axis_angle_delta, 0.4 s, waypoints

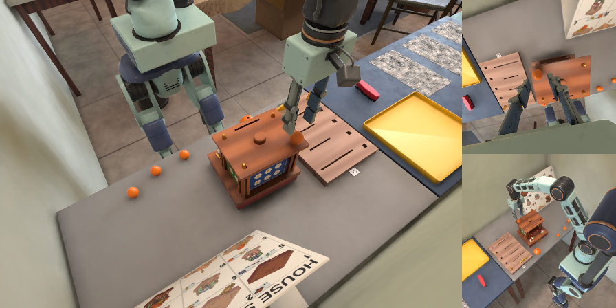R 563 100 232, 0 0 -100, 0 -100 0, 45. Base. Camera 804 -210 629, -50 29 -81, 54 84 -4

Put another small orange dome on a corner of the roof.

position: -4.1 -5.7 0.5; rotation: -0.01 -0.06 -1.00 2.8
